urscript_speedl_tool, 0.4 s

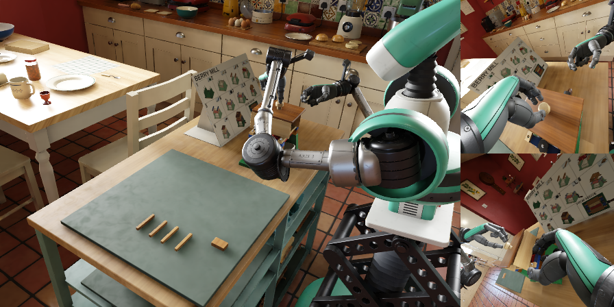R 346 529 1286, -46 12 -88, -87 14 47, 36, tips 15 21 124, 23 72 125, 6 72 125, -10 40 66, -22 39 59. L 195 478 1163, 23 97 11, 21 7 -98, 17, tips 15 -30 124, 24 -63 125, 6 -63 125, -10 -40 66, -21 -39 59. Base. Camera 738, 3 52 85, 100 -5 0

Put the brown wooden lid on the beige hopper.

speedl(in_tool([0.000, 0.000, 0.000, 0.00, 0.00, 0.00]), a=5) # right
rq_move(159) # right
set_thumb([0.000, 0.000, 0.000]) # right
set_index([0.000, 0.000, 0.000]) # right
set_middle([0.000, 0.000, 0.000]) # right
set_ring([0.000, 0.000, 0.000]) # right
set_little([0.000, 0.000, 0.000]) # right
speedl(in_tool([-0.003, -0.001, -0.004, 0.00, -0.01, -0.03]), a=5) # left
rq_move(209) # left
set_thumb([0.000, 0.000, 0.000]) # left
set_index([0.000, 0.000, 0.000]) # left
set_middle([0.000, 0.000, 0.000]) # left
set_ring([0.000, 0.000, 0.000]) # left
set_little([0.000, 0.000, 0.000]) # left
set_base([0.000, 0.000, 0.000])
